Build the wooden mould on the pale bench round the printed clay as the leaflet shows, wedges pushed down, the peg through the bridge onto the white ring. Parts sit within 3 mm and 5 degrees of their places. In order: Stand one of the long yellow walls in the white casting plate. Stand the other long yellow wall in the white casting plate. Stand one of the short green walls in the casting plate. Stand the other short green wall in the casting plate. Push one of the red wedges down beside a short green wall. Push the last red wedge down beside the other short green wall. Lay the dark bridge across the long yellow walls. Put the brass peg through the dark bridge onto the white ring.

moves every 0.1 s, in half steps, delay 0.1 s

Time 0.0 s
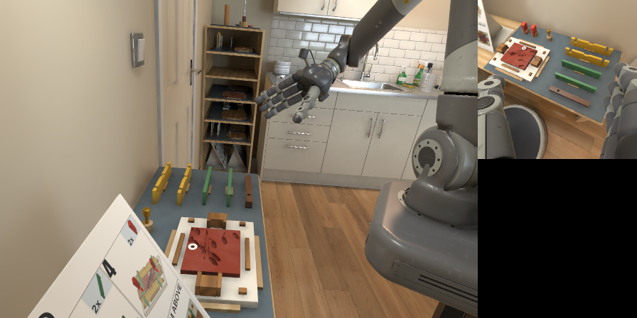C523 R533551459430561462460511591152t500408676i530590678m500590678r470590678e601454406

hold
B497500506
B491500521
B484499539
R501498497 B480499550
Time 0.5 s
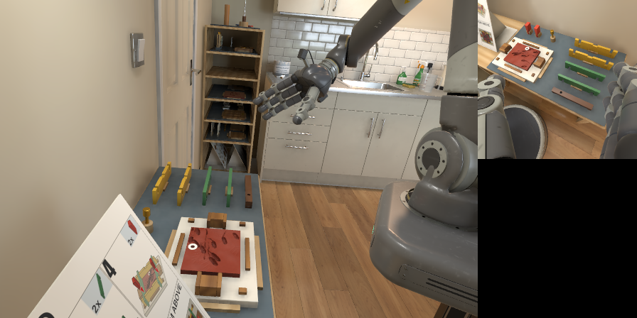C523 R531551455432561459456511589152t500408676i530590678m500590678r470590678e602454405

B480499549
B483499539
B490500522
hold
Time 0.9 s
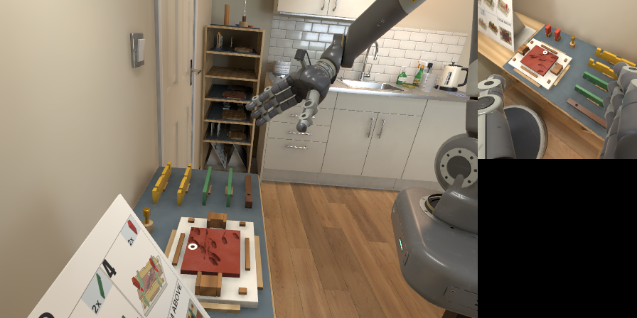C523 R529551438438561450444510582152t500408676i530590678m500590678r470590678e605454399

R499502503
hold
hold
hold
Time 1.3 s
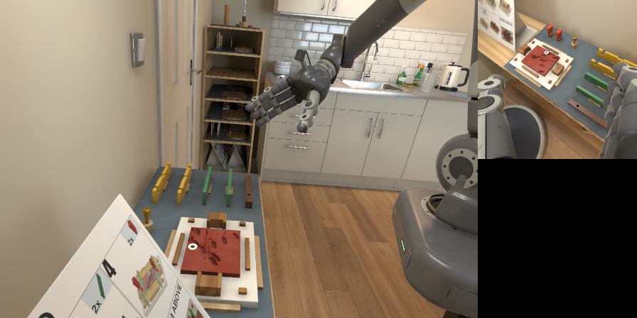C523 R529551438438561450444510582152t500408676i530590678m500590678r470590678e605454398

hold
R485502505504494500500t500505500i500495500m500495500r500495500
R468504512511486500500t500512500i500488500m500488500r500488500
R452506520514478498500i500489500m500489500r500489500
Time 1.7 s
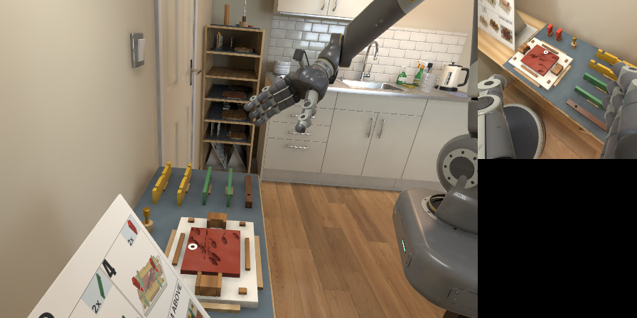C523 R527551439440562450441508581152t500411676i530587679m500587679r470587679e605454399

R442506522518474496500t500510499i500490499m500490499r500490499
R436508523521472497500t500508499i500490499m500490499r500490499
R432508524522472499500t500507500i500489500m500489500r500489500
R432508524522472499500t500506500i500488500m500488500r500488500
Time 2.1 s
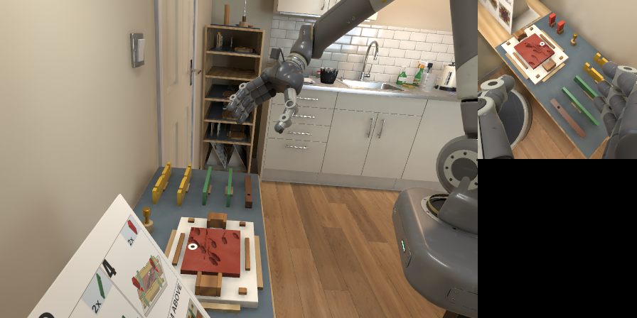C523 R514553444452570447426500567124t500424676i530571678m500571678r470571678e598458407

R434508523522472499500t500507500i500488500m500488500r500488500
R436506523522472499500t500508500i500488500m500488500r500488500
R434506523521472497500t500508499i500488500m500488500r500488500
R434508523521472497500t500509499i500488500m500488500r500488500
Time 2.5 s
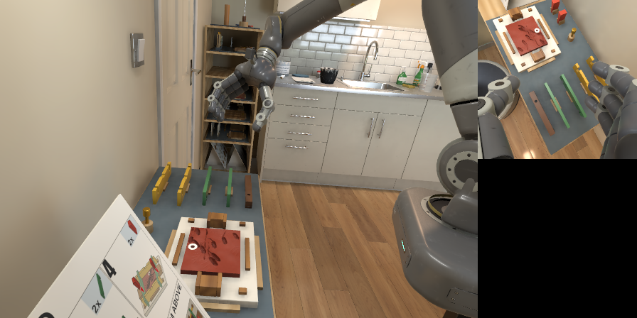C523 R500555450465579450413492548102t500431676i530557678m500557678r470557678e588464416

R434510523522472499500t500510500i500488500m500488500r500488500
R436508523522472499500t500511500i500488500m500488500r500488500
R435508521522472499500t500511500i500488500m500488500r500488500
R435508521522474499500t500511500i500488500m500488500r500488500
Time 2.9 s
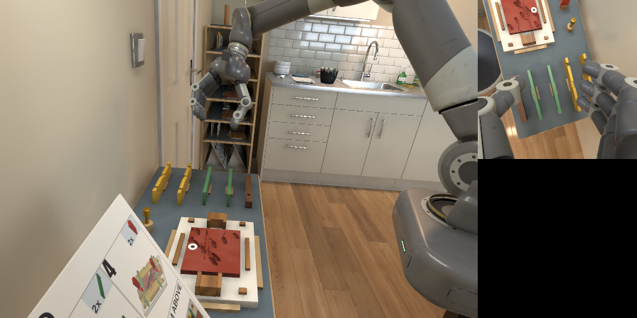C523 R485557455477587456404488526077t500442676i530542678m500542678r470542678e576472423

R439508521522474499500t500512500i500488500m500488500r500488500
R453506517517480499500t500512500i500488500m500488500r500488500
R466504511511486500500t500512500i500489500m500489500r500489500
R483500506507492501500t500512500i500495500m500495500r500495500
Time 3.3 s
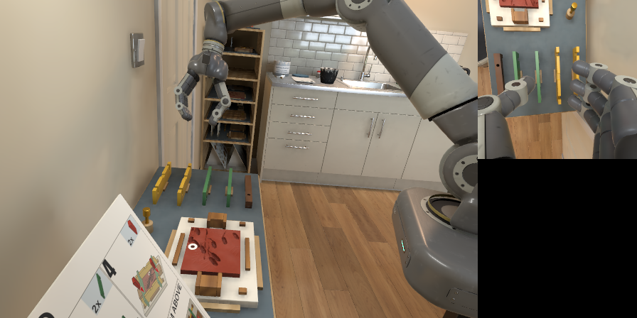C523 R473559459486592465401487507049t500456676i530528678m500528678r470528678e564482426

Rt500512500i500496500m500496500r500496500
Rt500512500
R500500500t500505500i500499500m500499500r500499500
Rt500505498i500496499m500496499r500496499
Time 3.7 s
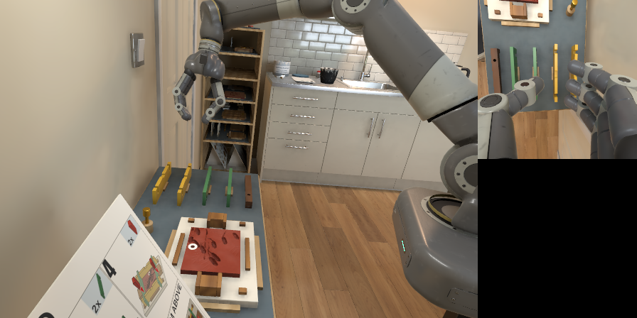C523 R472559460486593466401487504030t500469676i530523678m500523678r470523678e562484426

Rt500504500i500499500m500499500r500499500
R500506500t500504499i500498499m500498499r500498499e501508502
R500520500t500509498i500497499m500497499r500497499e501522502
R500534500t500499500i500501500m500501500r500501500e500536500
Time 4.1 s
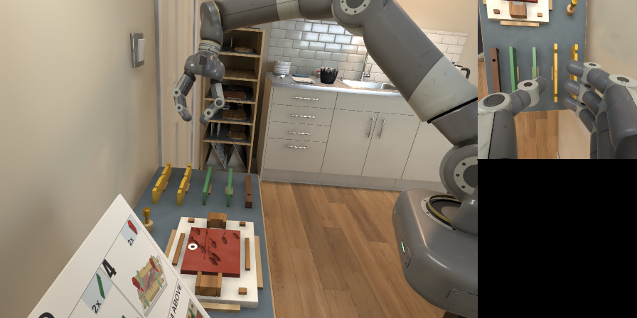C523 R472560460486593466401487504024t500473675i530521677m500521677r470521677e562485426

R500544500t500503499i500499500m500499500r500499500e500544500
R500552500t500499502i500503501m500503501r500503501e498546501
R500556500t500500501e499544503
R500544500e501540502
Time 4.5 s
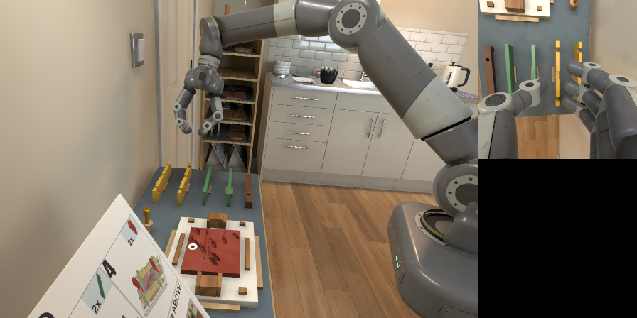C523 R472570460486593466401487505022t500475675i530521678m500521678r470521678e562493426

R502538499e500540500
R502540499e500542500
R500544500e498544501
R500542500e498544501
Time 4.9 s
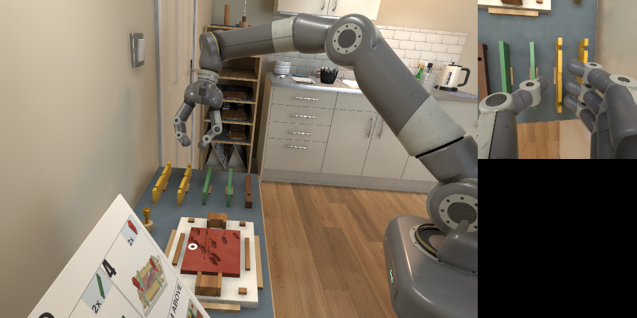C523 R472580460486593466401487505024t500475676i530522678m500522678r470522678e562503426

R500544500e498544501
R500542500e500542500
R500536500e500542500
R500524500e499538498
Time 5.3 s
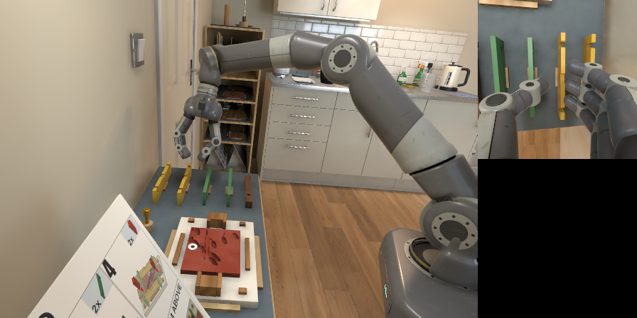C523 R472589460486593466401487505024t500475676i530522678m500522678r470522678e562512426

R500512500
hold
hold
hold
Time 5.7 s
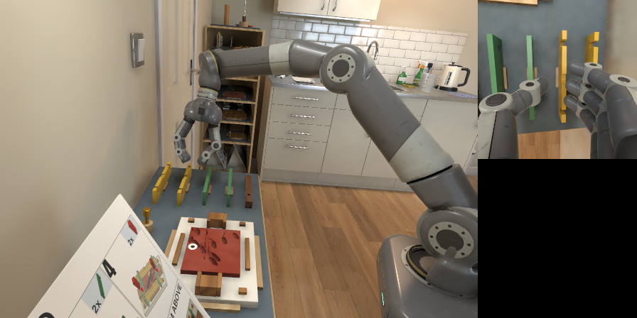C523 R472592460486593466401487505024t500475676i530522678m500522678r470522678e562517426

hold
R488516499
R476532500
R471544500499500498500
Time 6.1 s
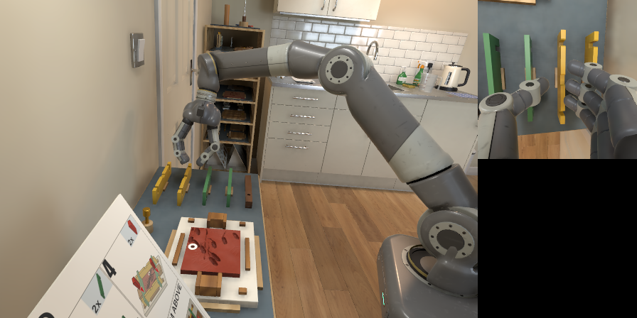C523 R470594460486593466401487505024t500475676i530522678m500522678r470522678e561518426

R476546500
R485542500
R496538500
R500534500
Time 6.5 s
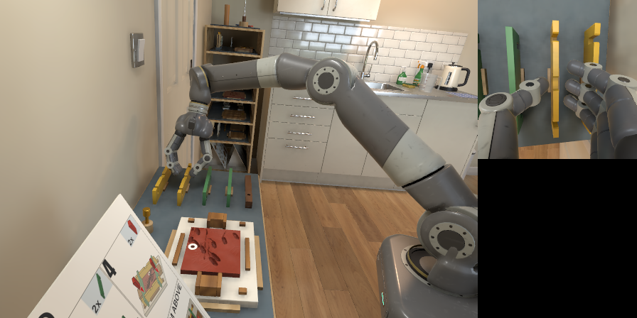C523 R466604460487593466401488505024t500475676i530522678m500522678r470522678e556524428

R500532500
R500520500
hold
hold
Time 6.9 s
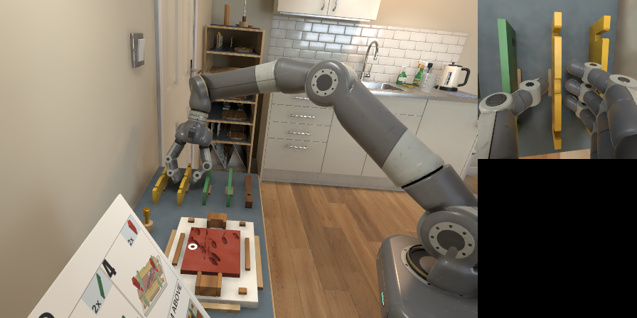C523 R466609460487593466401487505024t500475676i530522678m500522678r470522678e555526429

hold
Rt500503500i500496500m500496500r500496500
Rt500504500i500495500m500495500r500495500
Rt500504500i500495500m500495500r500495500
Rt500504500i500495500m500495500r500495500
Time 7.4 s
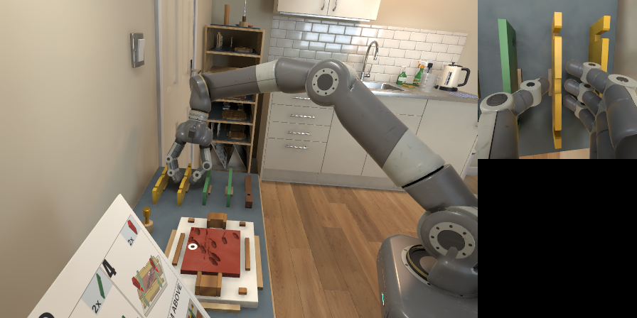C523 R466609460486593466401487505019t500477676i530520678m500520678r470520678e556525429

Rt500504500i500495500m500495500r500495500
Rt500504500i500495500m500495500r500495500
Rt500504500i500495500m500495500r500495500
Rt500504500i500495500m500495500r500495500
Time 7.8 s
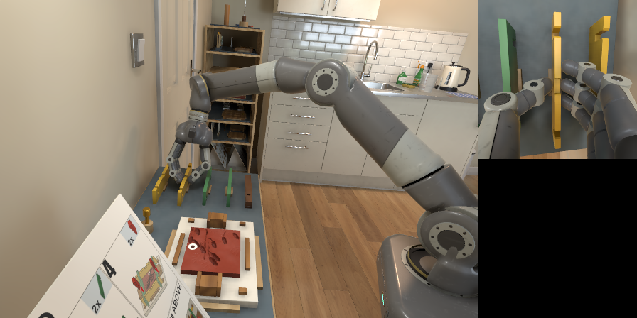C523 R466609460486593466401487505009t500482676i530514678m500514678r470514678e556525429

Rt500499500i500495500m500499500r500500499
Rt500507497i500497498m500496498r500496498
Rt500515493i500494496m500493496r500492496
Rt500522490i500491496m500490496r500489496
